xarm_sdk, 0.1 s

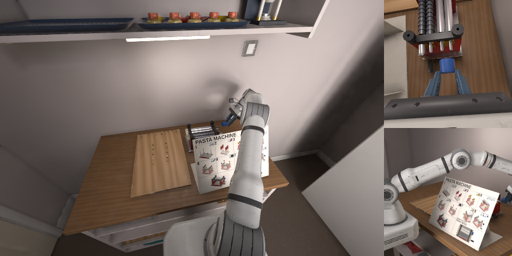R 688 -244 992, -6 52 -85, 100 2 -6, 30. Base. Camera 6 134 1608, 73 -14 -67, -18 -98 0
arm.set_servo_cartesian([688.0, -244.0, 992.1, -176.3, -31.1, 89.2])
arm.set_gripper_position(229)
base.move(0.0, 0.0, 0.0)

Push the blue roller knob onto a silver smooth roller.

arm.set_servo_cartesian([696.0, -237.5, 968.7, -179.3, -31.7, 90.3])
arm.set_gripper_position(11)
base.move(0.1, 0.0, 0.0)
